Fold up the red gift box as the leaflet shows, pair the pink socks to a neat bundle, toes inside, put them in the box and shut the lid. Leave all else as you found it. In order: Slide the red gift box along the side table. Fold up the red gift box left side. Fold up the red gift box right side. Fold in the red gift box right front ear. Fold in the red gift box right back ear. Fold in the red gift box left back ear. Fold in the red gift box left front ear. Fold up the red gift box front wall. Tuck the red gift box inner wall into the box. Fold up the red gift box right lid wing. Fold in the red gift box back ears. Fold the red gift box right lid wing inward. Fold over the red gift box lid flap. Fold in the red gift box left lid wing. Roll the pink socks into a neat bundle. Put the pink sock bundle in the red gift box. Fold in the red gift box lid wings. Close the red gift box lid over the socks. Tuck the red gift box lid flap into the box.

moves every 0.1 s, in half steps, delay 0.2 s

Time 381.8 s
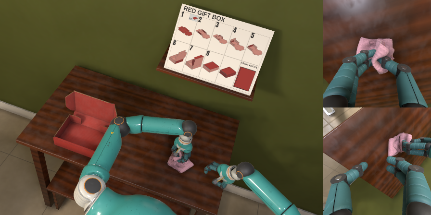C548 R602831448468587538445450567042t500470646i512529647m488529647e662784364 L569847478500600500418500558000t500506645i512492646m488492646e495800483

L510502495497500495500t500506498i500493499m500493499
L510502495498500493500t500523501i500479501m500479501
L510500495495500494500t500526501i500477501m500477501
L510502495495500494500t500523501i500480501m500480501
L512502493495500494500t500509500i500492500m500491500
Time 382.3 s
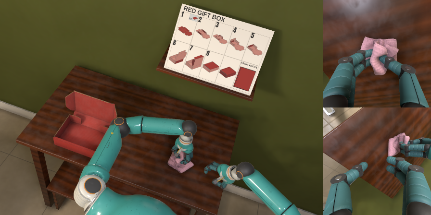C548 R602831448468587538445450567042t500470645i512529647m488529647e662784364 L571848477504600497418504558020t500518645i512481646m488482646e495801483

L512502493497500495500m500498500
L512500493497500495500t500498500i500501500
L512500493495500494500
L514500494495500494500t500499500
L514500494497500495500
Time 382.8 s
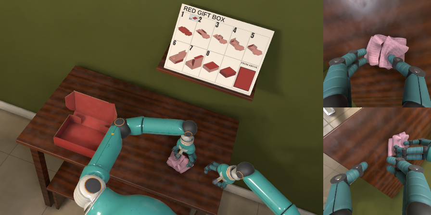C548 R602831448468587538445450567042t500470645i512529647m488529647e662784364 L575848475508599494419510557046t500532645i512469647m488469647e496803483

L512500493497500495500
L512500495496500493500
L512502495496500493500
L510500495497500495500
L510500495497500495500
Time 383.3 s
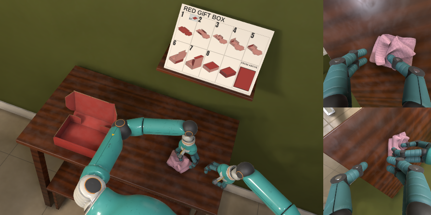C548 R602831448468587538445450567042t500470645i512529647m488529647e662784364 L578848474514599490419517557045t500532645i512469647m488469647e496805483

L507500496495500494500
L504500499495500494500
L502500501497500495500e495496503
hold
hold
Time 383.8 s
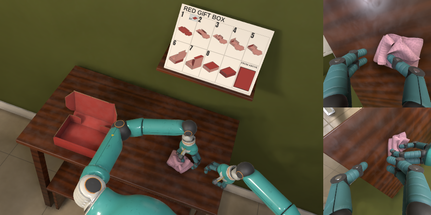C548 R601831448468587538445450567042t500470646i512529647m488529647e662784364 L580848473518597486420523556045t500532645i512469647m488469647e496806483

hold
hold
R509498498 L502500499499500498500
R515496498 L507502496497500497500
R517496499 L509502497
R519496499 L509500497499500498500
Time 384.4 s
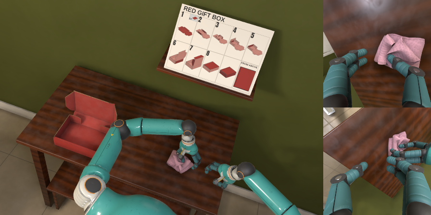C548 R603831448468587538445450567042t500470645i512529647m488529647e661784363 L581848472520597486421525556045t500532645i512469647m488469647e495806483

R520498498 L507500496499500498500
R518498497 L507500496499500498500
R517496499 L507500496499500498500
R517496499 L509502497499500498500
R517496499 L509502497499500498500
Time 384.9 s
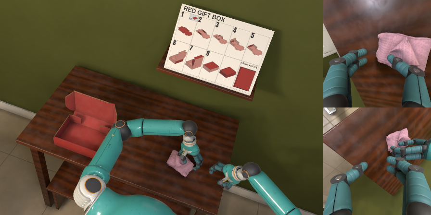C548 R608830447468587538445450567042t500470645i512529647m488529647e661782359 L583848471522596484421527555045t500532645i512469647m488469647e496807483

R517496499 L507500496497500497500
R518496497 L507500496
R517496499 L507502496499500498500
R511498499 L505500497
hold
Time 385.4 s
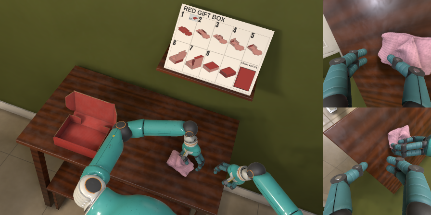C548 R612829447468587538445450567042t500470646i512529647m488529647e660780356 L586848470524595482422530555045t500532645i512469647m488469647e497808483

L500500500
R500500500
L500498500t500496500i500504500m500505500
L500486500t500488500i500512500m500513500
L500470500i500512500
L495454503t500488500i500512500m500513500
L487448509499498498500t500496499i500504499m500504499
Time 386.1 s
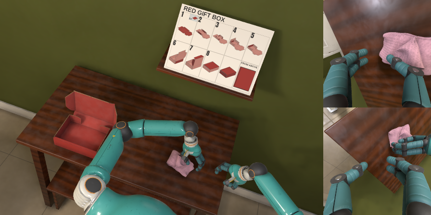C548 R613829447468587538445450567042t500470646i512529647m488529647e659780355 L586847470524595482422530555038t500528645i512473647m488473647e498807482

L468466517497496497500t500486495i500511496m500511496
L448488526497494495500t500498499i500502499m500503499
L436502531497494495500t500488496i500510497m500510497
L436502531497494497500t500503503i500499502m500498502
L438502531t500495499i500504499m500504499e437502508
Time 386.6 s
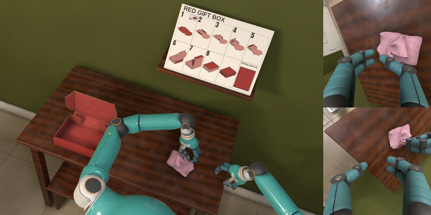C548 R613829447468587538445450567042t500470646i512529647m488529647e659780355 L580838473527594482421533552007t500512643i512487645m488488645e491804484

L439502530499496498500t500506503i500496502m500496502e436500506
L436502531499496498500m500497501
L439502530
L453502525498498499500
L468502517
